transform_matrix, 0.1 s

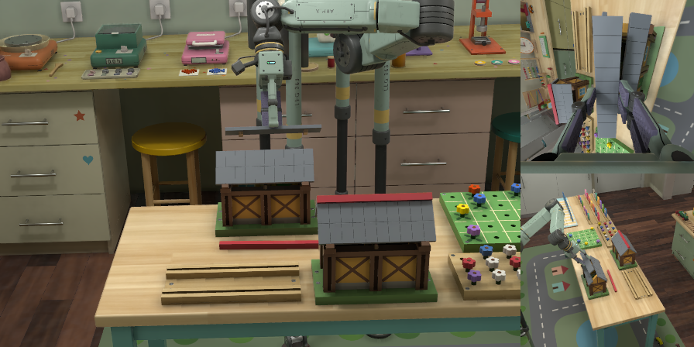R 525 -373 219, 56 -20 -80, -76 24 -60, 37. Base. Camera 2033 -976 831, -85 32 -41, 37 93 -3
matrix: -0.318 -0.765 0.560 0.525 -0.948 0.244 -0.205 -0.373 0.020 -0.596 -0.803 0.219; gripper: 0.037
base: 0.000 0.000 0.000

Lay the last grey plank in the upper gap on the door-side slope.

matrix: -0.368 -0.736 0.569 0.518 -0.930 0.288 -0.229 -0.390 0.005 -0.613 -0.790 0.201; gripper: 0.024
